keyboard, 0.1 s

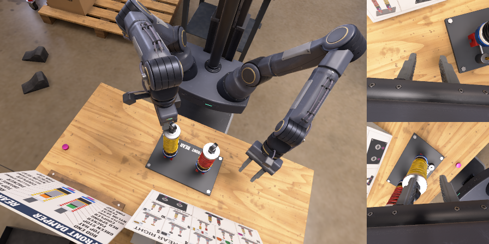R -10 627 325, 0 100 0, -32 0 95, 43. L 302 802 207, -34 87 -36, -73 0 68, 42. Base. Camera 916, 7 89 45, 100 -8 0

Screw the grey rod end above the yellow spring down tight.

R> d13 w6 x1
